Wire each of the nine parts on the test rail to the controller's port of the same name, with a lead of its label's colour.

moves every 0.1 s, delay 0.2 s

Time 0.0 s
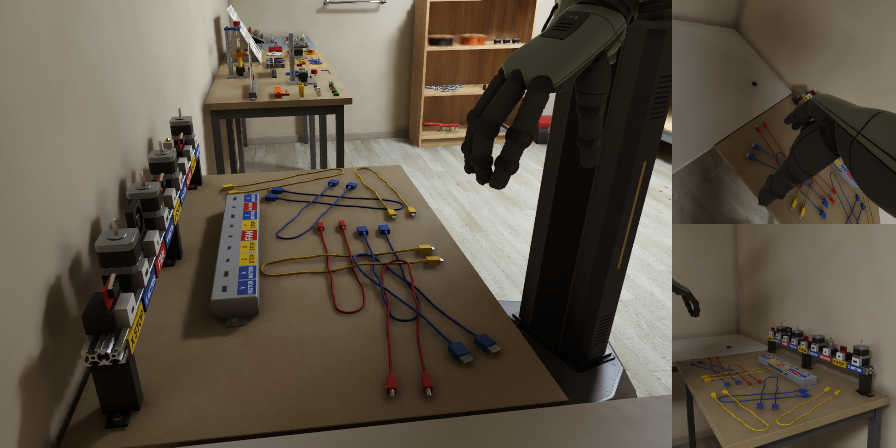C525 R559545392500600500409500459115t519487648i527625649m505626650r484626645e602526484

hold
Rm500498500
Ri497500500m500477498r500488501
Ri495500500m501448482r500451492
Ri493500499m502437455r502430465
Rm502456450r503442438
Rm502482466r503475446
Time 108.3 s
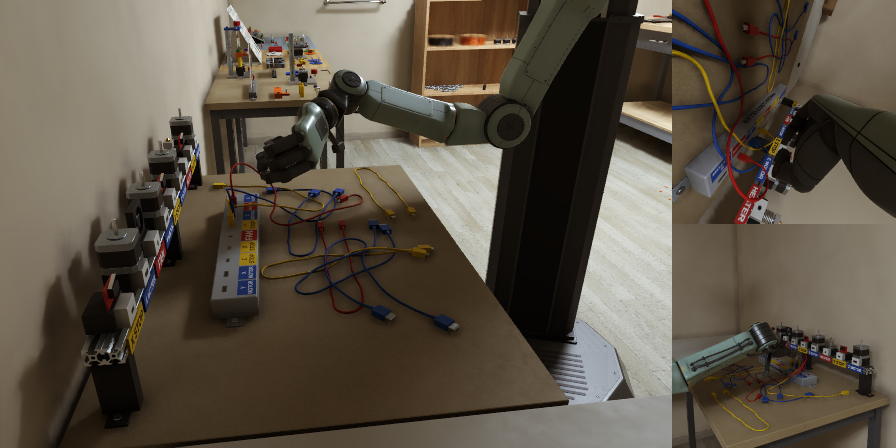C525 R465578478411536474529503404005t522539629i524574630m508552590r487548580e589570531

R492500520500504500500 B500500516
R492500519500504500500 B500500516
R492500519500504500500 B500500515
R492500518501503500500 B500500514
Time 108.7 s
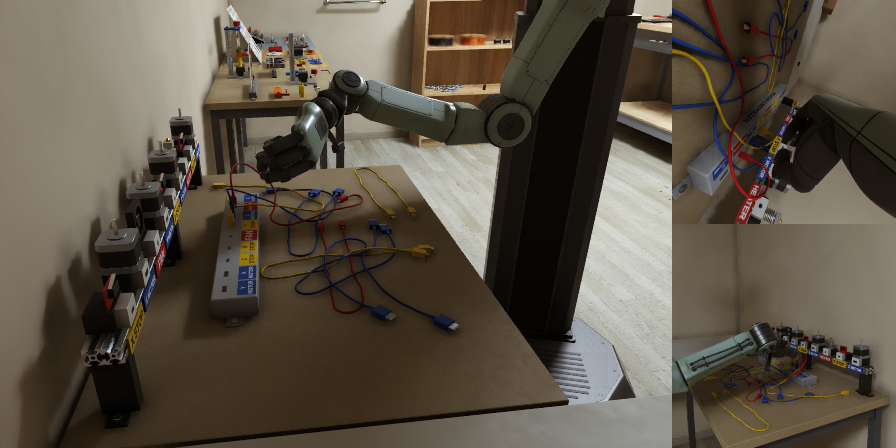C525 R465578479410536474529503404005t522539629i524574630m508552590r487548580e589570530

R493500517501503500500 B500500513
R493500516500503500500 B500500512
R493500516500503500500 B500500511
R494499515500503500500 B500500510
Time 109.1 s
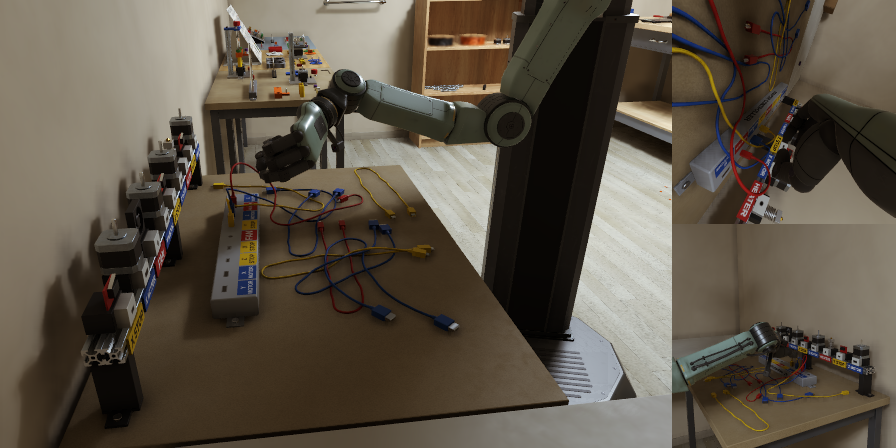C525 R465579479410536475528504404005t522539629i524574630m508552590r487548580e589569530

R495499513500502500500 B500500510
R495500512500502500500 B500500509
R495500511500502500500 B500500508
R496500510500502500500 B500500507
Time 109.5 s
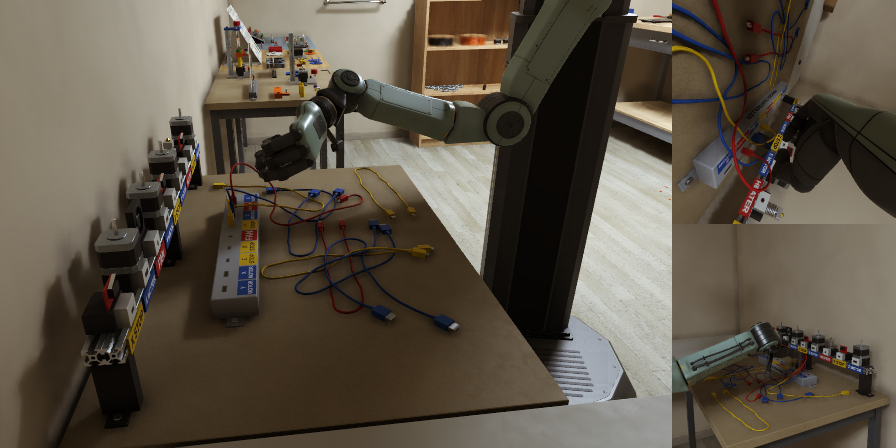C525 R464578481410536475528503404005t522539629i524574630m508552590r487548580e589569531

R497500509500502500500 B500500506
R497500508 B500500506
R497500507500501500500 B500500505
R497500507500502500500 B500500504
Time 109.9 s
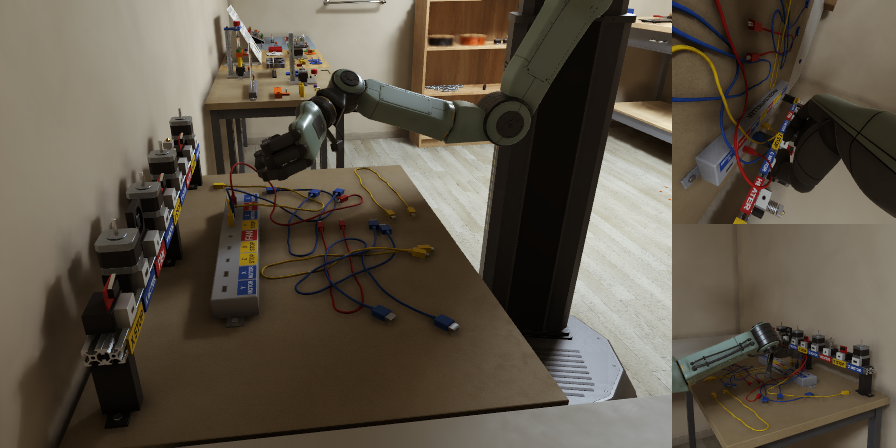C525 R464579481410536476527503404005t522539629i524574630m508552590r487548580e589569531

R498500506
R499500504 B500500501
R499500503
R500500501
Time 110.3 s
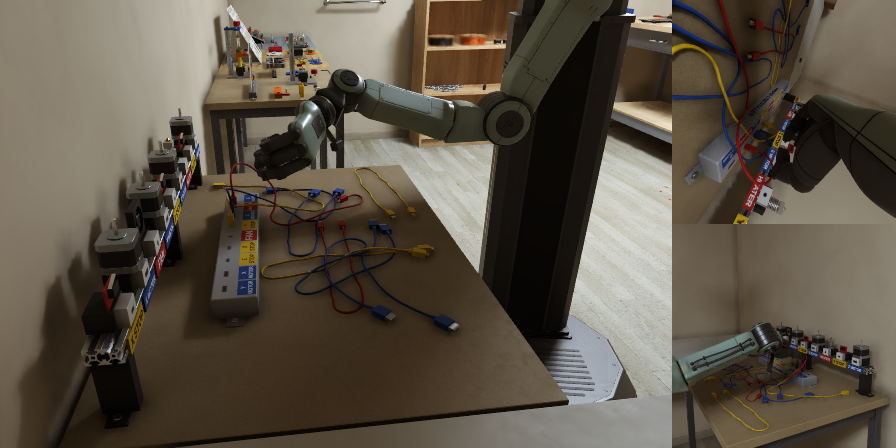C525 R463578483410536477526503404005t522539629i524574630m508552590r487548580e589569531

B501500500
R501500501 B502500499
R501500502 B504500498
R501500504 B505500497
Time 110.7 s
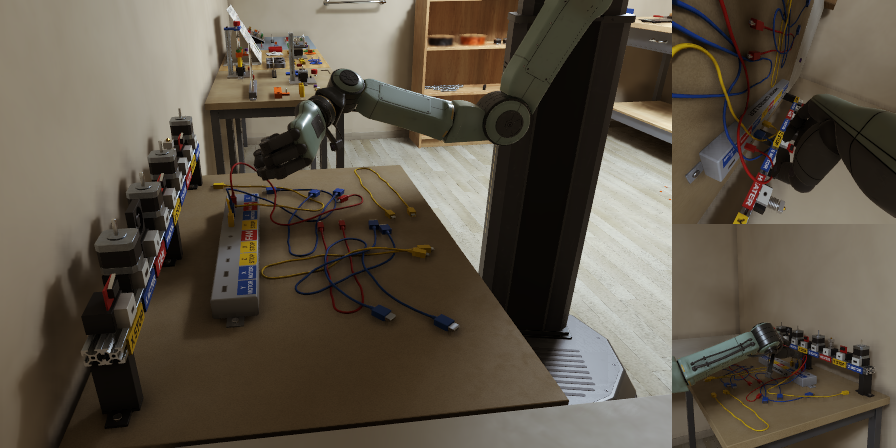C525 R463578483410536476527503404005t522539629i524574630m508552590r487548580e589569531

R501500504 B505500497
R502500504 B506500497
R502499504 B507500496
R502499504500499500500 B509500495
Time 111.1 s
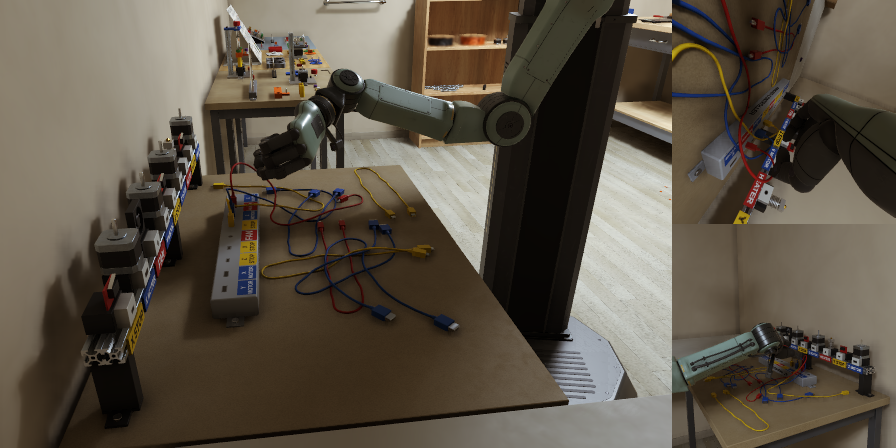C525 R463579483410536477526503403005t522539629i524574630m508552590r487548580e589569530

R503500505 B510500495
R503500505500499500500 B510500495
R504500505 B510500495
R504499506500499500500 B512500494
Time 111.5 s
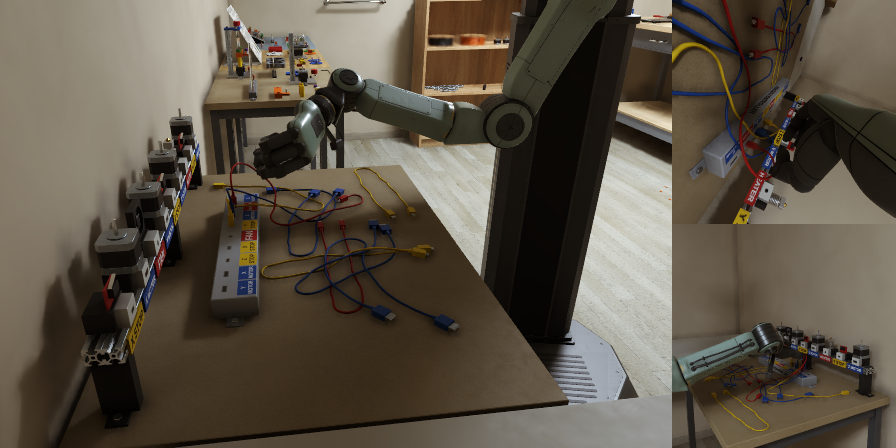C525 R463579484410536477526503403005t522539629i524574630m508552590r487548580e589569528

R504500506 B513500494
R504501505500499500500 B513500494
R504501505500498500500 B513500493
R505499507 B514500492
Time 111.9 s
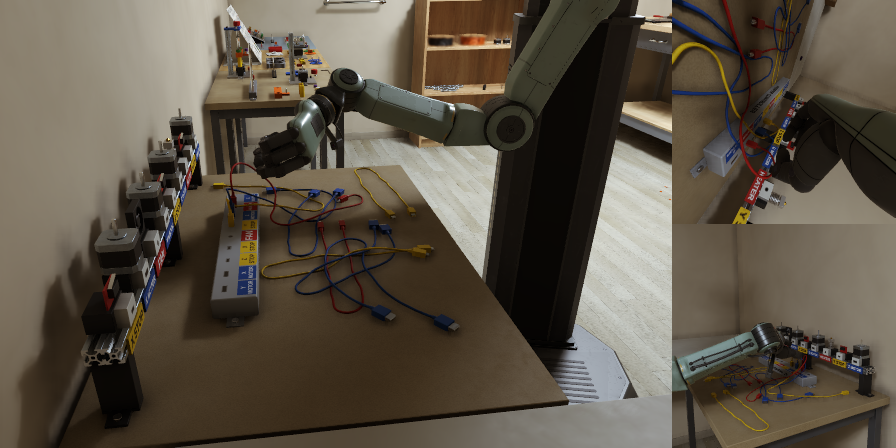C525 R463578484410536478525503403005t522539629i524574630m508552590r487548580e589570524

R505499508500499500500 B515500492
R505500507500499500500 B516500493
R505501506500498500500 B516500493
R506501506 B516500492
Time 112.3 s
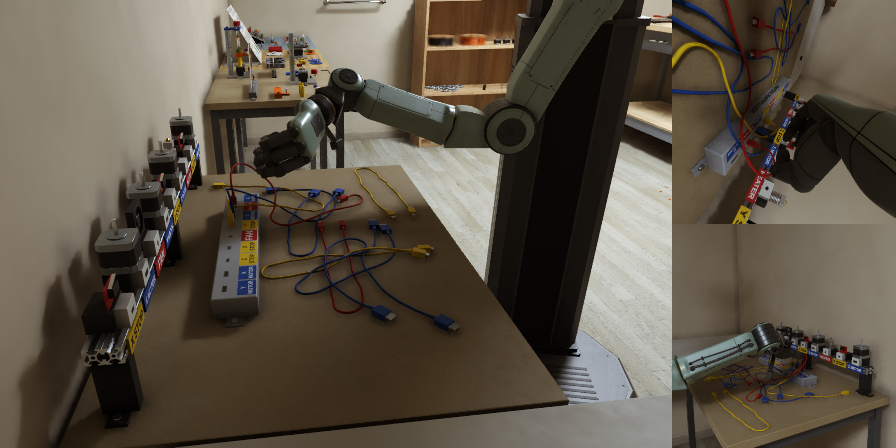C525 R463578485409536478525503403005t522539629i524574630m508552590r487548580e589570520

R506500507500499500500 B516500491
R506499508500498500500 B517500491
R505499507 B517500492
R505500506501498500500 B517500492
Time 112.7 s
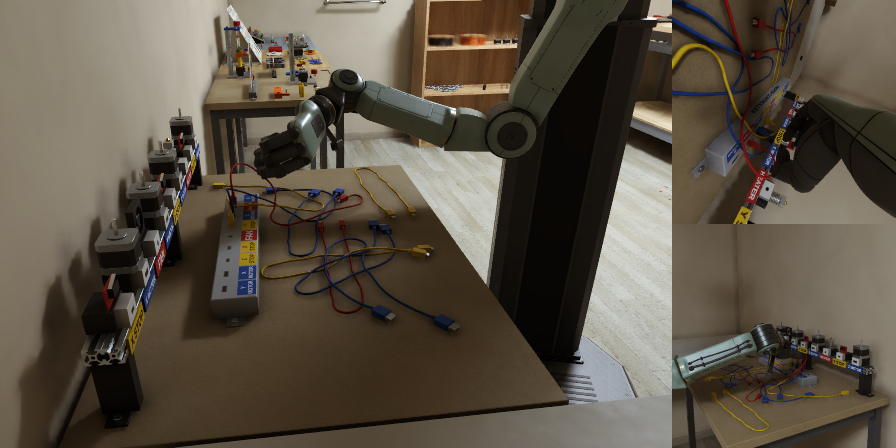C525 R463579485409536478525503403005t522539629i524574630m508552590r487548580e588570516

R506500506 B517500491
R506499507500499500500 B517500491
R506500507499498500500 B517500492
R506501506500498500500 B516500492
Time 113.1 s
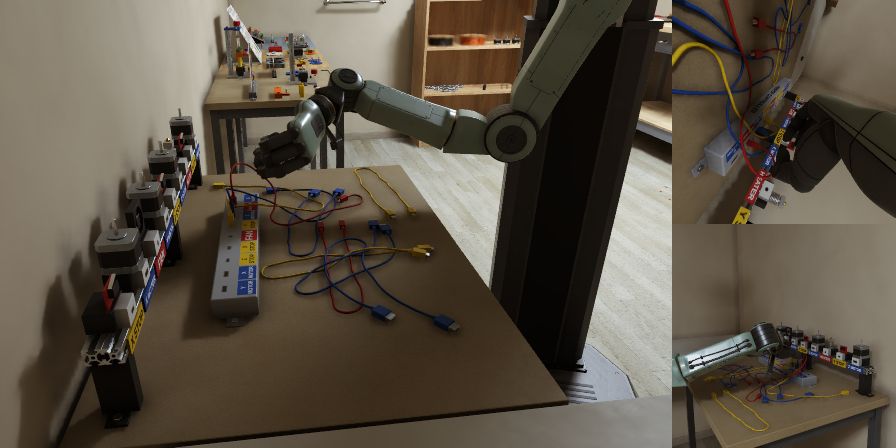C525 R463578485409536478525504403005t522539629i524574630m508552590r487548580e587571510

R505501506 B516500492
R506500506500498500500 B516500492
R506500506 B516500492
R505500506500499500500 B515500492
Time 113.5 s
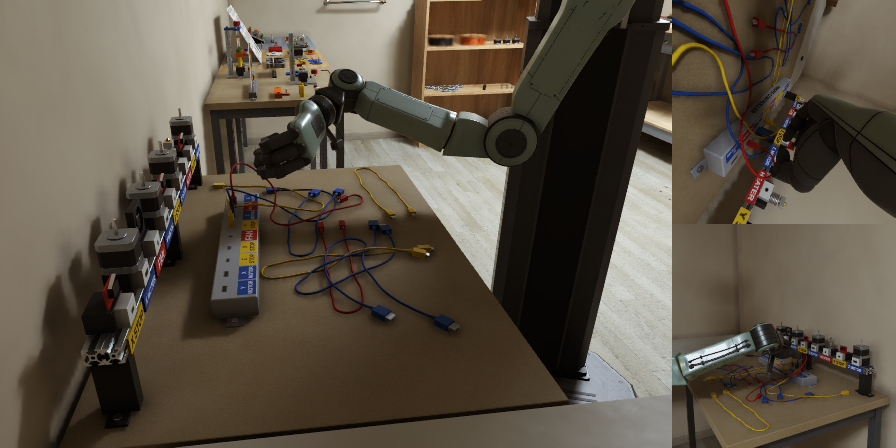C525 R463578484409536478525504403005t522539629i524574630m508552590r487548580e586571505

R505500505500498500500 B515500493
R505499505 B514500493
R505500504500499499500 B514500493
R505500504500499499500 B513500493
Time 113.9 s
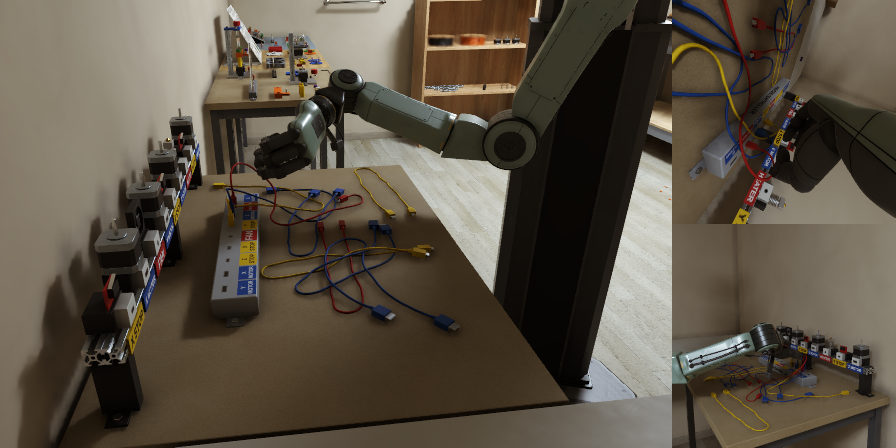C525 R463578484409536477526504403005t522539629i524574630m508552590r487548580e585571501

R504500504500498500500 B512500494
R504500504 B511500495
R503499504500499500500 B511500495
R504500503500499500500 B510500495
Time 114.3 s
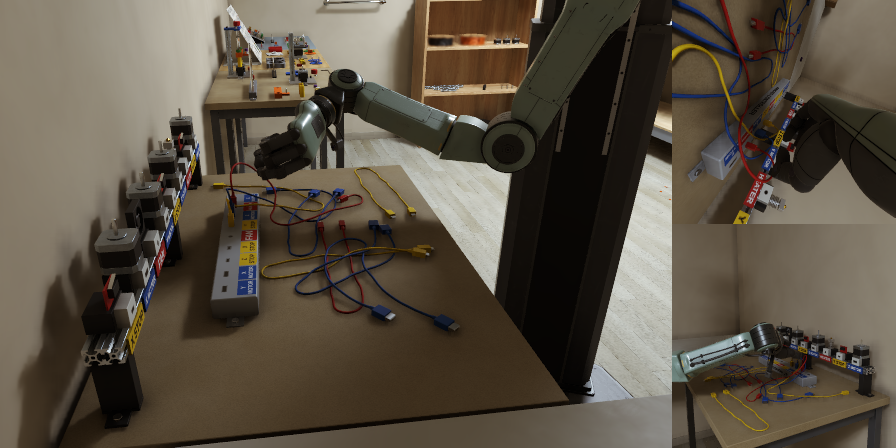C525 R463579483410536477526504403005t522539629i524574630m508552590r487548580e584571497

R503500502500499500500 B509500495
R503500502500499500500 B508500496
R502499502500499500500 B507500497
R502500501500499500500 B506500497
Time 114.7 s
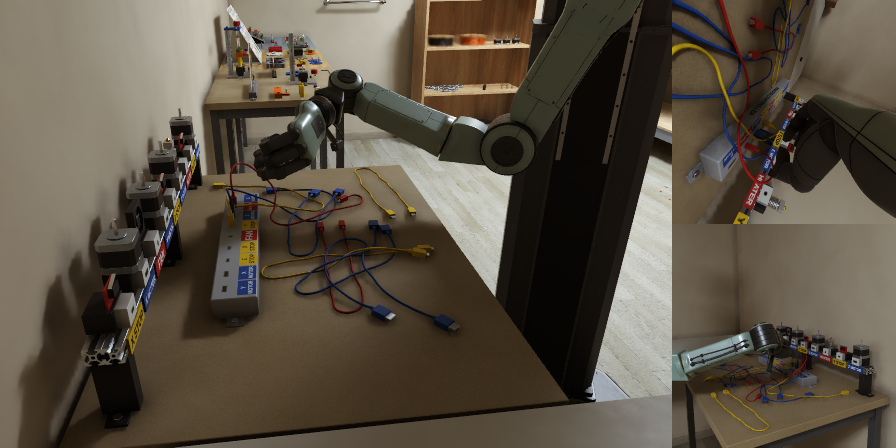C525 R463578483410536477526503403005t522539629i524574630m508552590r487548580e583571494

R502500500 B505500498
R502500500500499500500 B504500498
hold
R501500500 B502500499
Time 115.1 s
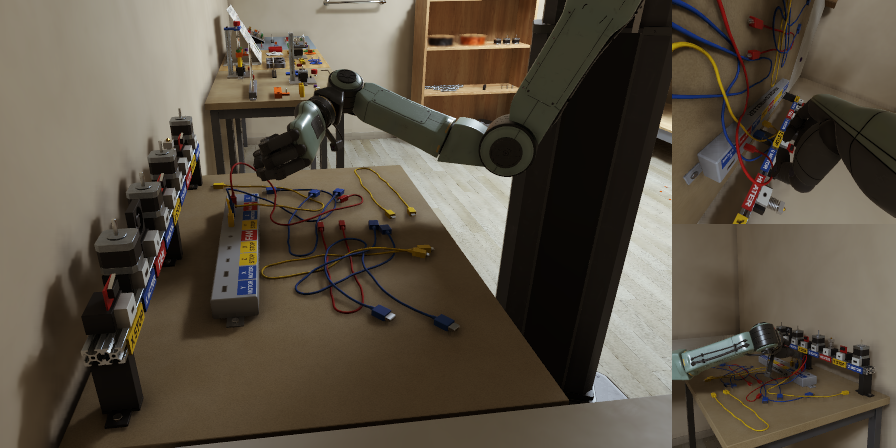C525 R463578482410536477526504404005t522539629i524574630m508552590r487548580e582571492

hold
R501500501
R500499502 B500500499
R500499502 B500500498
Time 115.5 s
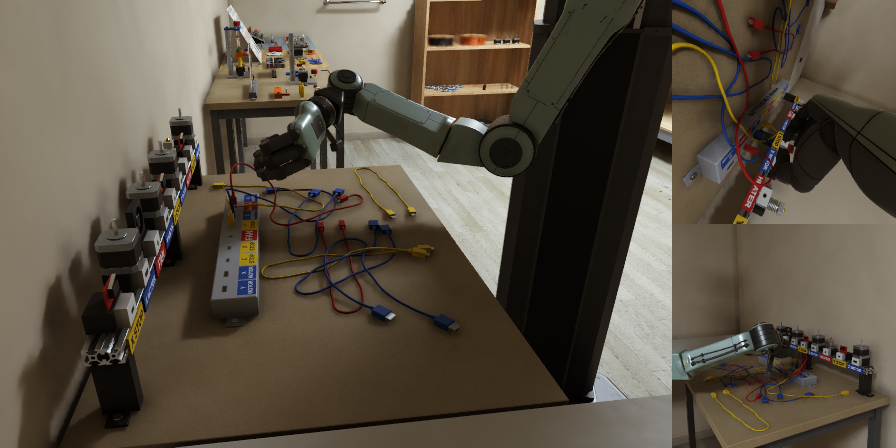C525 R463579482410536477526504404005t522539629i524574630m508552590r487548580e582571491

B501500497
R501500499500499500500 B501500495
R501500498 B502500494
R501500498 B502500493
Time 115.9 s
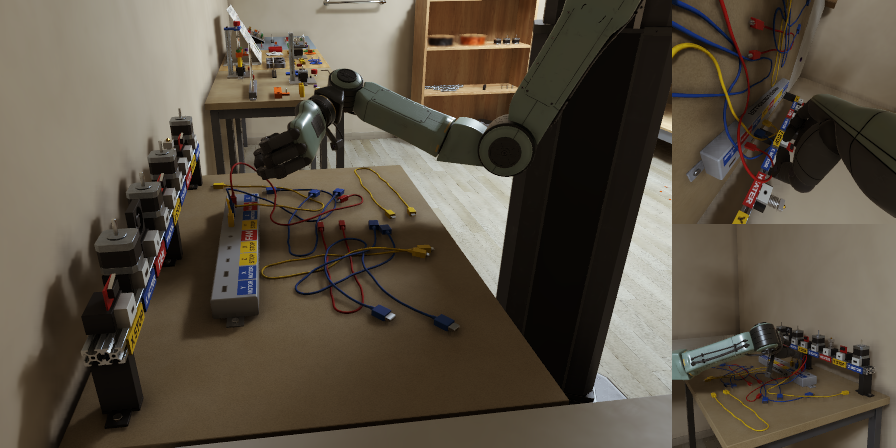C525 R463578483410536477526503403005t522539629i524574630m508552590r487548580e582571491

R501500496500499500500 B502500492
R501500495 B502500491
R502500494500498500500 B503500491
R502500493500498500500 B503500490
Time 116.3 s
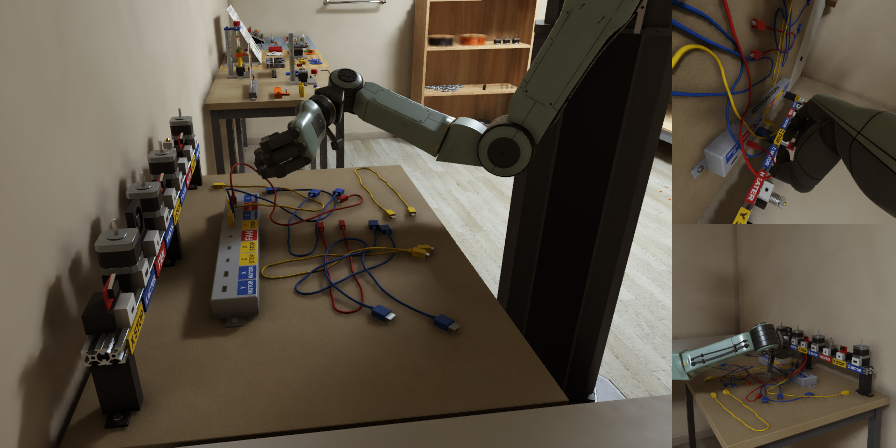C525 R463578485409536478525504403005t522539629i524574630m508552590r487548580e581571491

R502500492500498500500 B503500488
R502500493500498500500 B504500487
R502500492500498500500 B504500486
R502500490500497500500 B504500486
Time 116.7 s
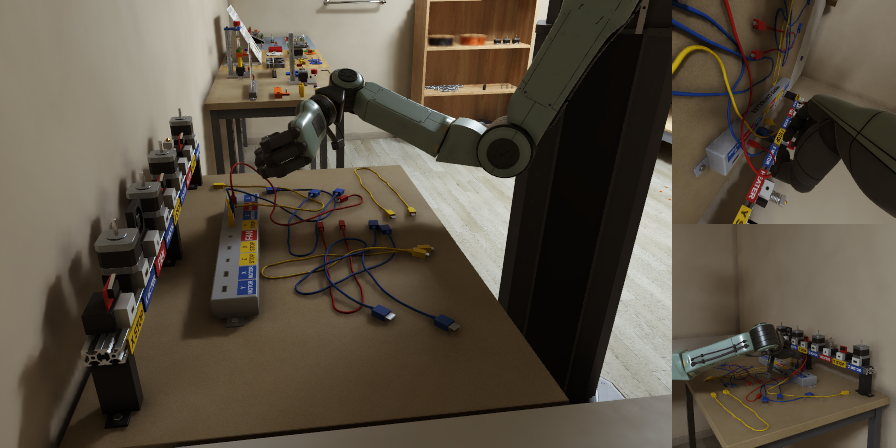C525 R463578485409536478525504403005t522539629i524574630m508552590r487548580e581571491

R502500489500497500500 B504500485
R502500489500497500500 B504500484
R503500489500497500500 B505500483
R503499488500497500500 B505500482
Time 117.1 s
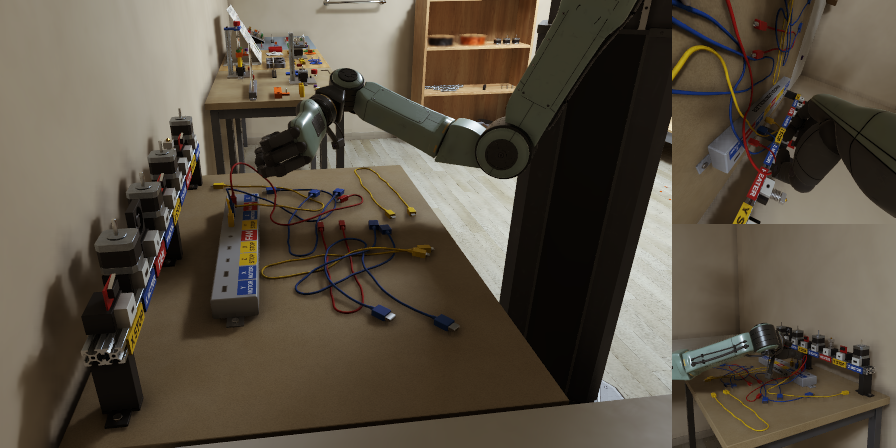C525 R463578486409536479524504403005t522539629i524574630m508552590r487548580e580572490

R503500486500497500500 B505500482
R503500486500496500500 B505500481
R503500486500496500500 B506500480
R503500485500496500500 B506500480
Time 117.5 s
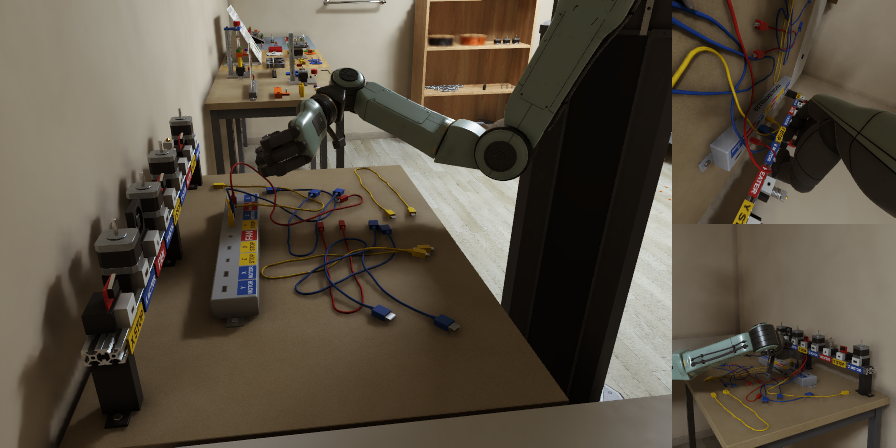C525 R463578487409536480523504403005t522539629i524574630m508552590r487548580e580572489

R503500484500496500500 B506500479
R503500484500496500500 B506500478
R504500484499496500500 B506500478
R504500483499495500500 B506500478
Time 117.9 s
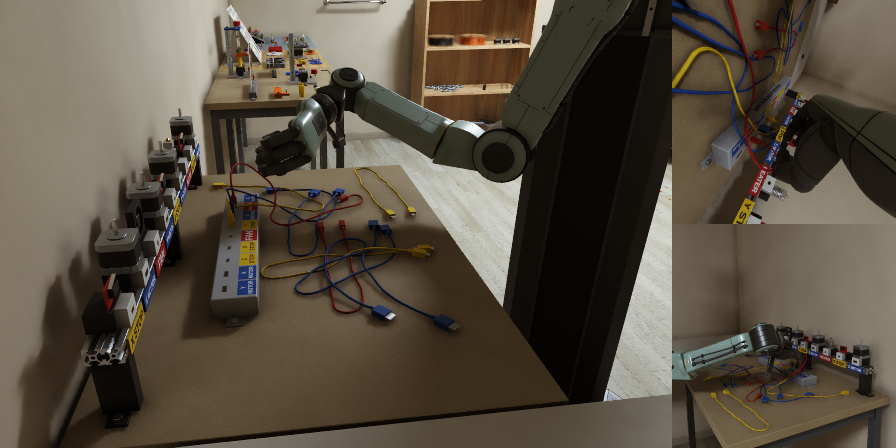C525 R463578488409536480523504403005t522539629i524574630m508552590r487548580e579572487

R503500482500495500500 B506500477
R503500482500495500500 B507500477
R503499482500495500500 B507500476
R503499481500495500500 B507500476
